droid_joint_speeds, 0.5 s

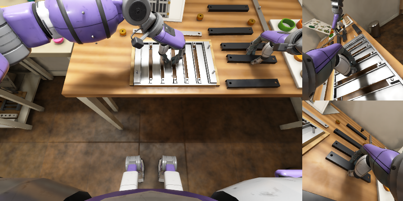R joints 120 83 -122 112 48 -39 55, 467 -380 18, 0 0 -100, 100 -5 0, 25, tips 15 27 125, 24 67 126, 6 67 125, -10 40 64. L joints 93 26 -86 95 86 -50 -22, 449 -71 24, -1 -4 -100, -7 100 -3, 8, tips 14 -36 123, 23 -59 125, 6 -58 123, -10 -42 58. Torso joints 456. Base. Head 0 69. Camera 131 0 436, 36 0 -93, 0 -100 0

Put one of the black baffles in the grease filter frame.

[0.02, 0.02, 0.02, 0.02, 0.04, -0.03, -0.04, 0.90, 0.000, 0.006, -0.002, -0.002, -0.005, 0.000, -0.001, -0.005, -0.003, 0.000, 0.002, -0.009, 0.03, 0.00, 0.02, 0.02, 0.02, -0.03, 0.02, 1.00, 0.004, -0.033, -0.010, -0.002, 0.013, -0.004, -0.001, 0.017, -0.006, 0.000, 0.002, 0.002, 0.000, 0.000, 0.000, 0.000, 0.00, 0.00]
